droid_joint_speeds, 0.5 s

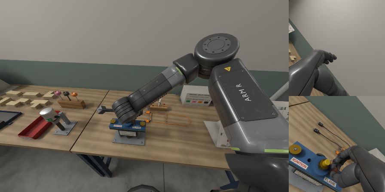R joints 117 14 -118 119 71 -82 125, 412 -49 1000, 1 -5 -100, 94 -34 2, 8, tips 18 35 123, 25 54 124, 7 62 126, -10 43 56, -22 42 51. L joints 25 120 34 141 -113 50 -20, 332 186 1447, 71 -70 -8, -70 -68 -19, 96, tips 15 12 123, 21 -106 124, 4 -106 125, -13 -107 122, -28 -104 102. Torso joints 325. Base. Head -15 38. Camera 83 -20 1428, 75 -21 -63, -26 -97 1

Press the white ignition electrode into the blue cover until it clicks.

[0.11, 0.02, 0.04, 0.01, 0.09, 0.00, -0.08, 0.77, -0.005, -0.010, 0.001, -0.006, 0.017, 0.000, -0.002, 0.005, -0.002, 0.001, -0.006, 0.019, 0.001, -0.004, 0.013, 0.00, -0.01, -0.01, 0.01, -0.01, 0.00, 0.00, 0.00, 0.000, 0.000, 0.000, 0.000, 0.000, 0.000, 0.000, 0.000, 0.000, 0.000, 0.000, 0.000, 0.000, 0.000, 0.000, 0.002, 0.000, 0.000, 0.000, 0.00, 0.00]
